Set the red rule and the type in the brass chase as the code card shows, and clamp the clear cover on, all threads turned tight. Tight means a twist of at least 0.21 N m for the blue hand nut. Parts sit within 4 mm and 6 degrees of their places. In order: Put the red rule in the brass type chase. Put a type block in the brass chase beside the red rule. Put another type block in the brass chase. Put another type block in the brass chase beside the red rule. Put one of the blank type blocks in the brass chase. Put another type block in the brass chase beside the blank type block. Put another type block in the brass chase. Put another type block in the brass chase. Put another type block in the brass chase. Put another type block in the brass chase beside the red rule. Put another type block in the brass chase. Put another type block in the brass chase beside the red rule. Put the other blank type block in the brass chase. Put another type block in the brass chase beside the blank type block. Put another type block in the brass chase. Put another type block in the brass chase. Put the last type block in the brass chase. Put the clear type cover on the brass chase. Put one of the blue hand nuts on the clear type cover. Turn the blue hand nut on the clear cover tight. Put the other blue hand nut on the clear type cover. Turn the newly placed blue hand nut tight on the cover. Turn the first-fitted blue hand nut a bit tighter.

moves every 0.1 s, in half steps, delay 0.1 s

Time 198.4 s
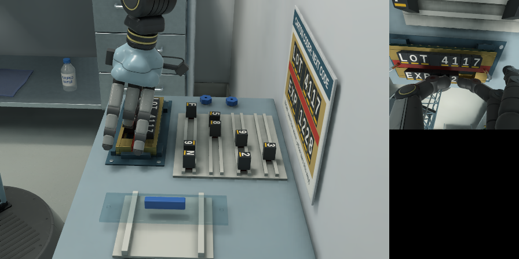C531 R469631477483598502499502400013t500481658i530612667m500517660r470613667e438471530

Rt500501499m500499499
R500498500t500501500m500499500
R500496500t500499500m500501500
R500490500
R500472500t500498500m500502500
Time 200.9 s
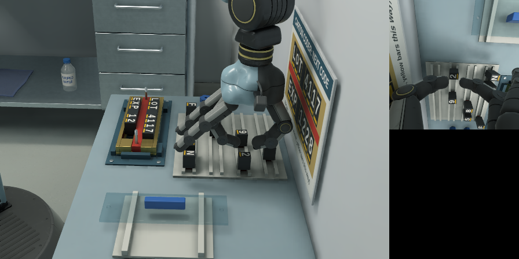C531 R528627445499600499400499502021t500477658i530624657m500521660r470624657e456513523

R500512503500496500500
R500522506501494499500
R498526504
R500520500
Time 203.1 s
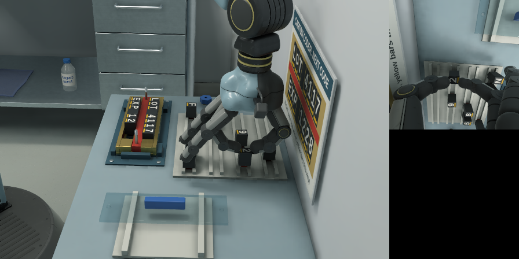C531 R528629445499600500400499499017t500479658i530613666m500519659r470615665e456513523

R429440532498500504500i500495503r500493505
R400472543500502506500
R389494549501502507500
R387498550501502507500
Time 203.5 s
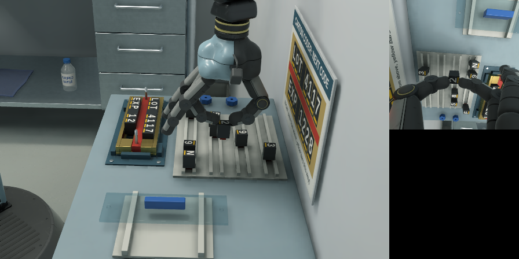C531 R515617451498600499400498499017t500479658i530607670m500519660r470608670e452497534

R387500550501502507500
R386500551500502508500
R387500550500500508500
R393502547501500507500
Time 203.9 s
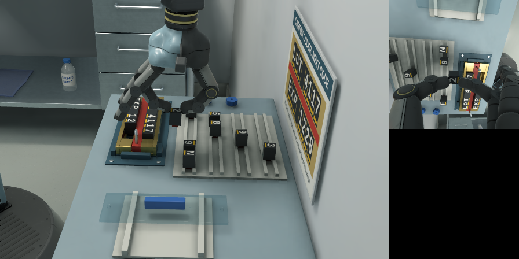C531 R491617462495600499400495501017t500479658i530606671m500519660r470607670e446484545

R409510541501502507500
R427518531
R457528519
R484530507
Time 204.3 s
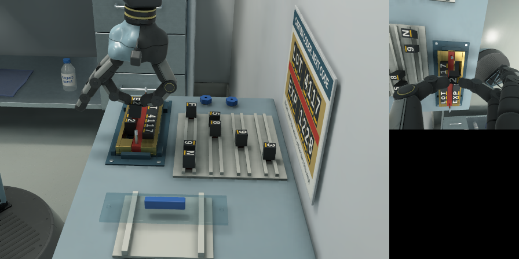C531 R472619471491600500400491501017t500479658i530606671m500519660r470607670e440477552

R497522500500500503500
R500508500500500503500
hold
hold
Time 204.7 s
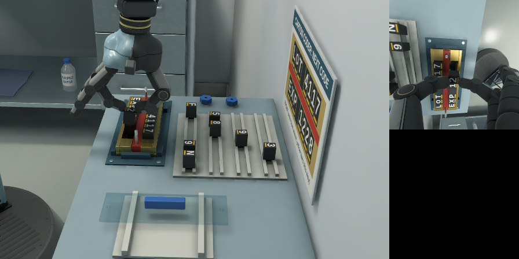C531 R470623472490599500401490501017t500479658i530606671m500519660r470607670e441479552

hold
hold
R499502499t500504498i500498501m500494498r500499500
R499508499t500505498i500494503m500493498r500497502
R499510499i500493504m500493497r500495503
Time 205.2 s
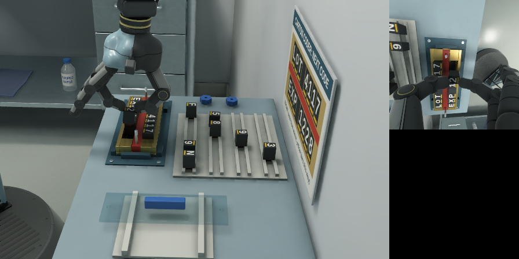C531 R469623472490599500401490501017t500479658i530606671m500519660r470607670e442479552

R500512500i500493504r500494503
R500510500500502500500t500506497i500494503m500492496
R500512500r500496502
R500512500i500497501r500495502
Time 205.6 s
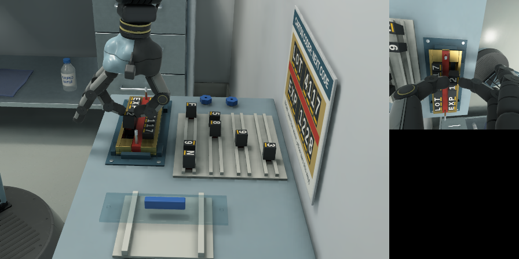C531 R469626471489599500401489502016t500479658i530598675m500519660r470601674e443480551

R499512501e506512503
R500510500
R500508500
R503504500
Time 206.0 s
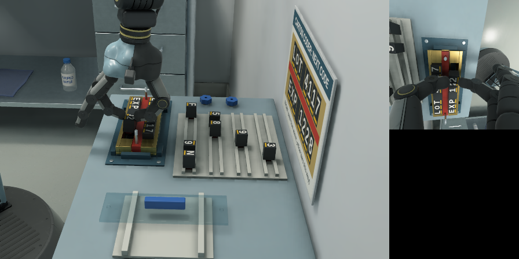C531 R469628472489599500401489502016t500479658i530595676m500519660r470596676e444483551

R501504501
R499506501502500493500
R496510498502500487500
R493510496500500486500
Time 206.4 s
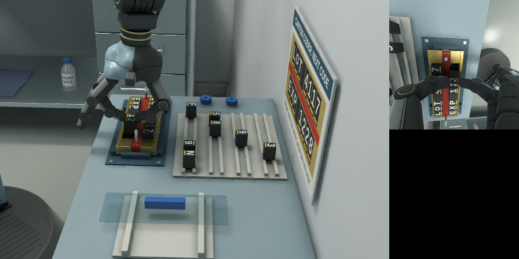C531 R469629472491600500400491502016t500479658i530595676m500519660r470596676e444482550

R494510497502500487500
R497510503503500492500
R498508504506500497500
R498506504
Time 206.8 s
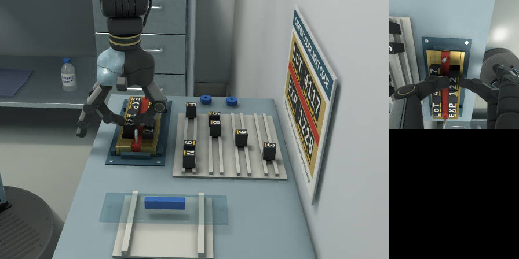C531 R469632472500600501400500502016t500479658i530595676m500519660r470596676e442478545

R500502503
hold
hold
Rt500503498m500494497r500499500
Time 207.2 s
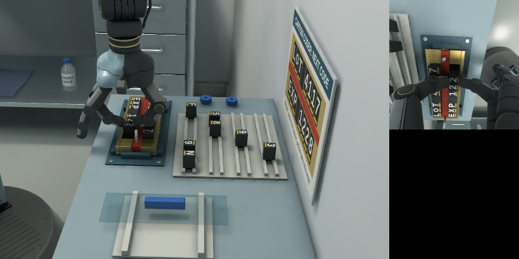C531 R469632472500600503400499502016t500479658i530595676m500519660r470596676e442478544

R500498500t500501500m500499500r500499500
R500496500t500499500m500501500r500501500
R500490500r500501500
R500470500t500498500m500502500
R508450500t500498500i500511494m500502500r500510495
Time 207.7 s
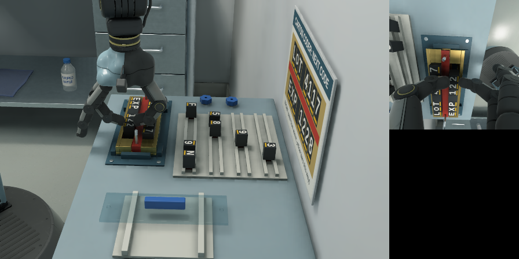C531 R469631472499600503400499502017t500479658i530595676m500519660r470596676e442478544

R545448504t500498500i500519489r500517491
R586460506497500500500i500520488r500520488
R616480508496500501500i500518488r500516489
R624494511i500513491r500511491
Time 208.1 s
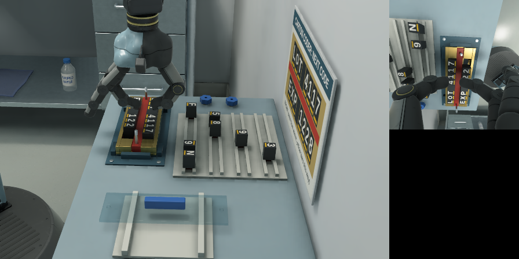C531 R481621473500600502400499502021t500477658i530613666m500521660r470613666e440476548

R624500508497502500500i500509493r500509493
R620502507496502498500r500506495
R605508508
R585516507
